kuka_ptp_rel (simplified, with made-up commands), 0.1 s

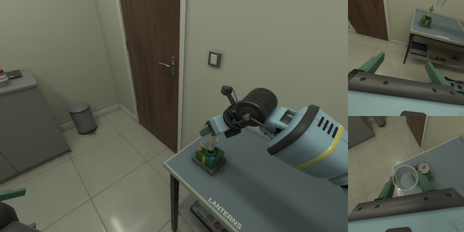R joints 87 16 -67 87 -119 71 17, 582 38 262, 41 46 -79, 74 -67 0, 57. L joints -36 15 68 136 -79 73 -55, 201 448 199, 76 -37 -53, -45 -89 -3, 110. Torso joints 488. Base. Camera 136 28 628, 77 25 -58, 31 -95 0

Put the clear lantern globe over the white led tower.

R: PTP_REL {A1 0.01, A2 -0.16, A3 -0.06, A4 -0.25, A5 -0.09, A6 -0.16, A7 -0.13}
R: GRIP(52.1)
